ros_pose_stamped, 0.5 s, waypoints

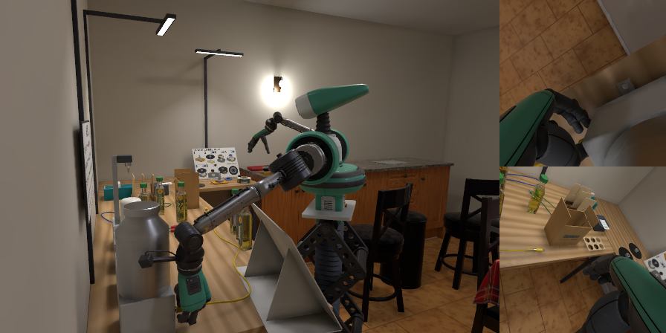R 438 -380 358, 1 0 -100, 100 -5 1, 96, tips 15 -12 123, 21 106 124, 4 106 125, -13 107 122, -28 104 102. L 248 724 60, 53 -46 -71, 60 -38 70, 13, tips 14 -37 122, 24 -65 125, 7 -66 125, -10 -41 64, -21 -39 58. Base. Camera -202 1391 547, 36 -92 -15, -93 -37 1
right_pose: {position: {x: 0.4378, y: -0.3805, z: 0.3584}, orientation: {x: 0.723, y: 0.691, z: 0.002, w: 0.003}}
right_gripper: {position: 0.0960}
right_thumb: {thumb_x: 0.0150, thumb_y: -0.0120, thumb_z: 0.1231}
right_index: {index_x: 0.0211, index_y: 0.1056, index_z: 0.1242}
right_middle: {middle_x: 0.0040, middle_y: 0.1063, middle_z: 0.1253}
right_ring: {ring_x: -0.0125, ring_y: 0.1067, ring_z: 0.1216}
right_little: {little_x: -0.0281, little_y: 0.1044, little_z: 0.1022}
left_pose: {position: {x: 0.2479, y: 0.7237, z: 0.0597}, orientation: {x: 0.820, y: 0.429, z: 0.141, w: 0.353}}
left_gripper: {position: 0.0133}
left_thumb: {thumb_x: 0.0144, thumb_y: -0.0374, thumb_z: 0.1223}
left_index: {index_x: 0.0243, index_y: -0.0654, index_z: 0.1254}
left_middle: {middle_x: 0.0065, middle_y: -0.0660, middle_z: 0.1251}
left_ring: {ring_x: -0.0098, ring_y: -0.0408, ring_z: 0.0641}
left_little: {little_x: -0.0212, little_y: -0.0390, little_z: 0.0582}
base: {forward: 0.0000, left: 0.0000, turn_left: 0.000}

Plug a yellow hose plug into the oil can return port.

right_pose: {position: {x: 0.4391, y: -0.3810, z: 0.3576}, orientation: {x: 0.723, y: 0.691, z: 0.002, w: 0.003}}
left_pose: {position: {x: 0.2474, y: 0.7221, z: 0.0622}, orientation: {x: 0.820, y: 0.427, z: 0.140, w: 0.354}}
left_gripper: {position: 0.0313}
left_thumb: {thumb_x: 0.0152, thumb_y: -0.0233, thumb_z: 0.1245}
left_index: {index_x: 0.0234, index_y: -0.0701, index_z: 0.1256}
left_middle: {middle_x: 0.0065, middle_y: -0.0693, middle_z: 0.1253}
left_ring: {ring_x: -0.0098, ring_y: -0.0408, ring_z: 0.0654}
left_little: {little_x: -0.0210, little_y: -0.0390, little_z: 0.0593}
base: {forward: 0.0001, left: 0.0000, turn_left: 0.000}
